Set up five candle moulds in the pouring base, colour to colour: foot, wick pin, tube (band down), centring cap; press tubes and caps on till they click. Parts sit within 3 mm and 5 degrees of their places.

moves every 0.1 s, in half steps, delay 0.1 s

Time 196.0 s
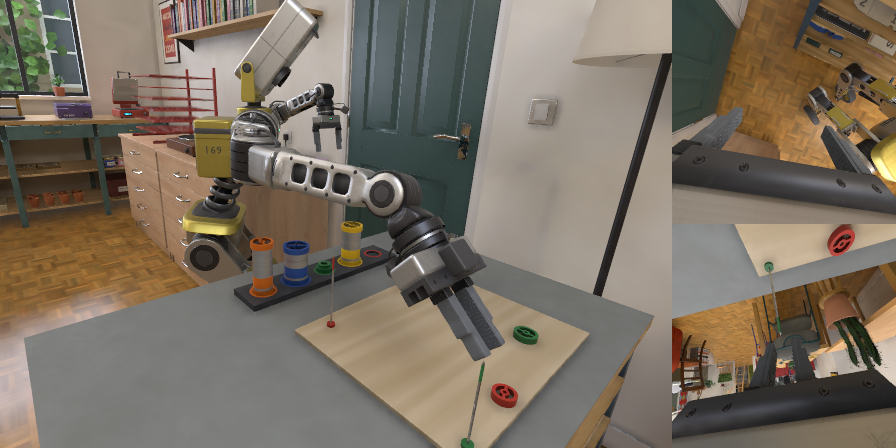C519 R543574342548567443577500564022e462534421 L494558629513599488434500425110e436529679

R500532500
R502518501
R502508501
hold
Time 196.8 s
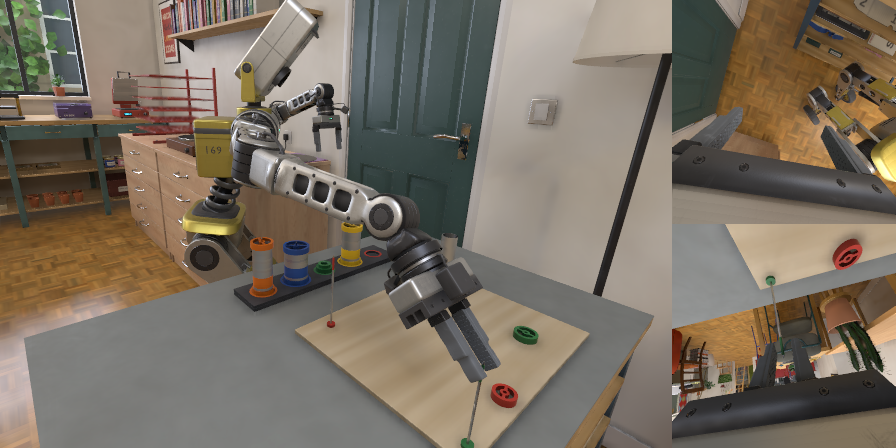C519 R543580342548567443577500564004e463535422 L494558629513599488434500425110e436529679

hold
hold
hold
R500490500
R499480502
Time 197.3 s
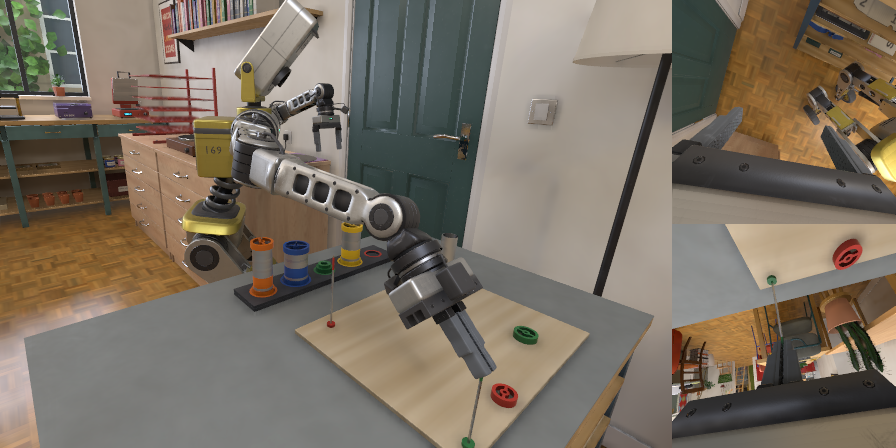C519 R543579342548567443577500564002e463535422 L494558629513599488434500425110e436529679

R496472509500496500500
R493472519500490500500
R489478534500482500500
R485484551500474500500
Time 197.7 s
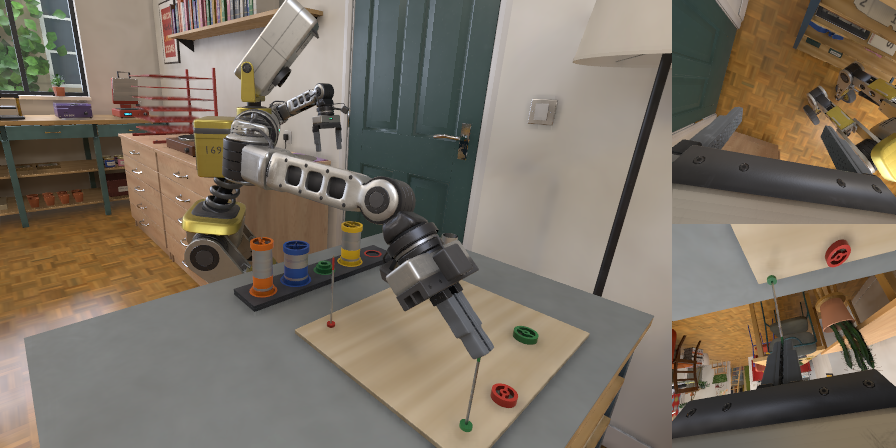C519 R541574347552567447572500570002e456533420 L494558629513599488434500425110e436529679

R480490563500468500500
R477494573500464500500
R475498579500462500500
R475498579502462501500e434502505
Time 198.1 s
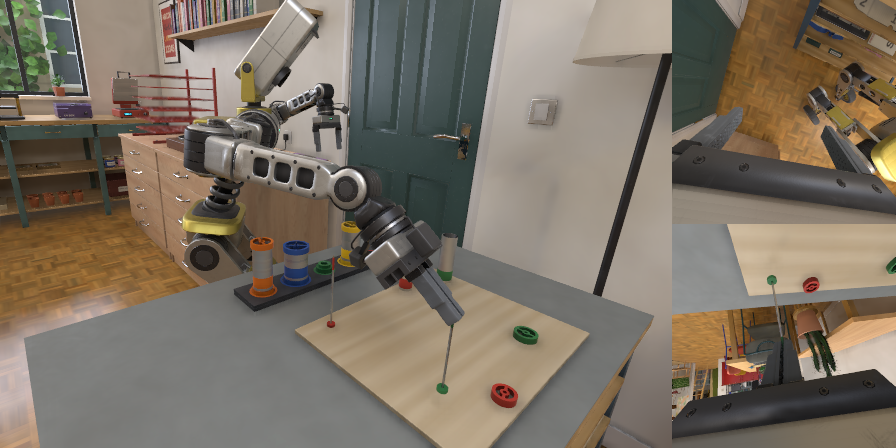C519 R536572362564566461552501586002e439529420 L494558629513599488434500425110e436529679

R475498579502462501500e439506509
R475498579502462501500e444502512
R474500580500462500500e448506511
R474498580500460500500e453516511
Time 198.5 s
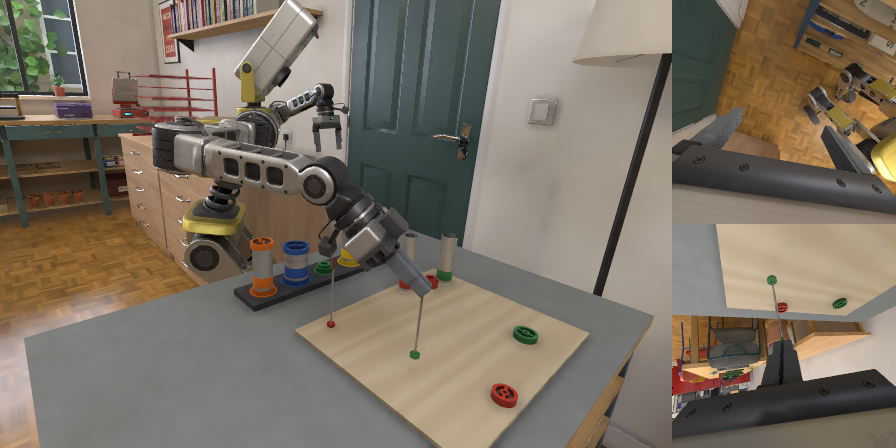C519 R530571379572567480526501597002e426530422 L494558629512599488434500425110e436529679

R473496578502460501500
R473498578502462501500
R472498580500462500500
R472496580500462500500
